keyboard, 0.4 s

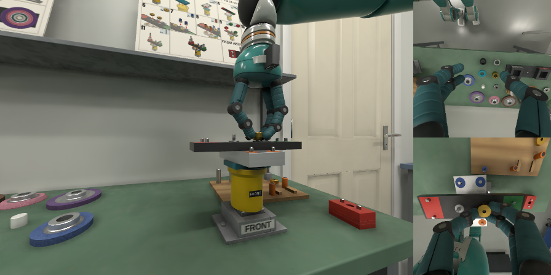R 92 -10 254, -1 100 0, 96 1 28, 13, tips 0 -14 144, 12 19 146, -12 13 145. L -268 -75 55, 1 100 1, -96 1 -27, 64, tips 0 41 145, 12 -40 147, -12 -40 147. Base. Head -18 0. Camera 159, 0 0 100, 100 0 0

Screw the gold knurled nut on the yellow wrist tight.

R> r1 e2 x13 thumb 0 -8 4 index 0 6 3 middle 0 6 3
